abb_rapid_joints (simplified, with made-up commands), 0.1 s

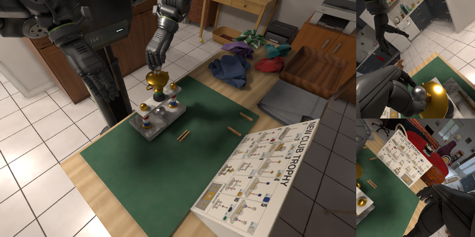R joints 147 61 -128 139 85 -69 72, 402 -197 355, -7 -2 -100, 100 4 -7, 81, tips 13 -13 102, 18 92 103, 3 92 104, -11 92 101, -23 89 85. L joints 118 36 -110 119 114 -42 -11, 404 2 317, 1 2 -100, -10 99 2, 16, tips 13 -20 104, 13 -60 105, 6 -38 53, -9 -34 48, -18 -34 44. Torso joints 777. Base. Camera 777 -321 657, -39 47 -79, 74 67 3
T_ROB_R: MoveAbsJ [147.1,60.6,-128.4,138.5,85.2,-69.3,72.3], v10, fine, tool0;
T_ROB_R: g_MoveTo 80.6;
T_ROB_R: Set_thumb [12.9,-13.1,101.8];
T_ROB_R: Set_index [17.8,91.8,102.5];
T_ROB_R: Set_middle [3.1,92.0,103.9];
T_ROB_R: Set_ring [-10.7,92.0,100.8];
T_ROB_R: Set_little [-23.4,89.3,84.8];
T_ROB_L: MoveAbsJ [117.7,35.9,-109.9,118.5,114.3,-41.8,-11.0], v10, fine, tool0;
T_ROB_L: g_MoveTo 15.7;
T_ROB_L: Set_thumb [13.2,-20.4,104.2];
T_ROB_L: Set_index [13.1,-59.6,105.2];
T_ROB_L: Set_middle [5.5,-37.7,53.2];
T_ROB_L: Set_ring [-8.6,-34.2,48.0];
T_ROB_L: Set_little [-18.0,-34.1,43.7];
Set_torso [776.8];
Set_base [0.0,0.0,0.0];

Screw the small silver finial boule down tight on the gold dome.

T_ROB_R: MoveAbsJ [147.0,60.5,-128.4,138.4,85.2,-69.3,72.2], v10, fine, tool0;
T_ROB_R: Set_thumb [12.9,-13.8,101.3];
T_ROB_R: Set_index [17.8,91.9,102.3];
T_ROB_R: Set_middle [3.2,92.2,104.3];
T_ROB_R: Set_ring [-10.6,92.2,100.7];
T_ROB_R: Set_little [-23.8,89.5,84.2];
T_ROB_L: MoveAbsJ [103.7,30.9,-96.6,102.8,132.4,-66.2,-58.6], v800, fine, tool0;
T_ROB_L: g_MoveTo 0.7;
T_ROB_L: Set_thumb [14.0,-37.2,99.5];
T_ROB_L: Set_index [15.4,-40.6,99.8];
T_ROB_L: Set_middle [5.5,-37.3,53.7];
T_ROB_L: Set_ring [-8.3,-34.0,48.2];
T_ROB_L: Set_little [-17.9,-34.6,43.1];
Set_base [-0.1,0.1,0.0];
